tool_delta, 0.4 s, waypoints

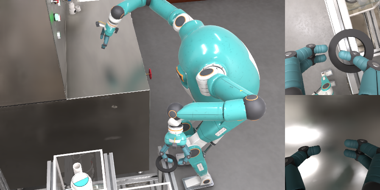R -237 1251 1753, -42 90 10, -2 -12 99, 46, tips 0 -32 130, 12 31 131, -12 31 131. L 130 1287 936, 2 91 -42, -98 10 16, 22, tips 0 21 130, 12 -17 130, -12 -20 131. Camera 1349, 0 69 72, 100 1 0

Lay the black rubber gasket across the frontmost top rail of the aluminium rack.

R500500500500500500499t500500500i500501500m500500500 L502499495500500500508t500504500i500494500m500496500
